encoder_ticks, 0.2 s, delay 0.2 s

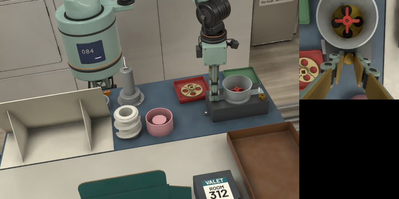R joints -36 46 100 0 34 -43, 676 473 100, 1 1 -100, 98 -19 0, 26. Torso joints 156. Camera 1817 169 1037, -78 4 -63, 13 99 -10
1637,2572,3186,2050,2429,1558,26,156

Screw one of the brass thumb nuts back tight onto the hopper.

1635,2573,3181,2042,2437,1944,17,156
